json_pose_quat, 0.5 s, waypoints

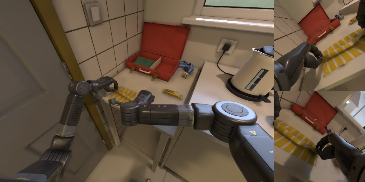R 523 82 875, 43 -7 -90, 88 -22 43, 0, tips 16 46 121, 24 58 124, 6 56 123, -10 43 56, -22 41 51. L 585 280 875, 38 -19 -91, -84 34 -42, 0, tips 16 -44 122, 23 -58 124, 6 -57 124, -10 -42 56, -22 -42 51. Base. Head 13 38. Camera 120 22 1336, 71 18 -68, 23 -97 -2
{"right": {"position": [0.523, 0.082, 0.875], "rotation": [0.165, 0.766, 0.604, 0.148], "gripper": 0.000, "thumb": [0.016, 0.046, 0.121], "index": [0.024, 0.058, 0.124], "middle": [0.006, 0.056, 0.123], "ring": [-0.010, 0.043, 0.056], "little": [-0.022, 0.041, 0.051]}, "left": {"position": [0.585, 0.280, 0.875], "rotation": [0.109, -0.542, 0.812, -0.188], "gripper": 0.000, "thumb": [0.016, -0.044, 0.122], "index": [0.023, -0.058, 0.124], "middle": [0.006, -0.057, 0.124], "ring": [-0.010, -0.042, 0.056], "little": [-0.022, -0.042, 0.051]}, "base": [0.000, 0.000, 0.000], "head": [0.229, 0.663]}

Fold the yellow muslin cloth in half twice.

{"right": {"position": [0.518, 0.084, 0.871], "rotation": [0.165, 0.767, 0.603, 0.148], "thumb": [0.017, 0.052, 0.118], "index": [0.023, 0.054, 0.123], "middle": [0.006, 0.053, 0.122], "little": [-0.021, 0.040, 0.052]}, "left": {"position": [0.580, 0.282, 0.871], "rotation": [0.109, -0.542, 0.812, -0.189], "thumb": [0.016, -0.053, 0.118], "index": [0.022, -0.054, 0.123], "middle": [0.006, -0.052, 0.122], "ring": [-0.011, -0.042, 0.056], "little": [-0.021, -0.042, 0.051]}, "head": [0.228, 0.666]}
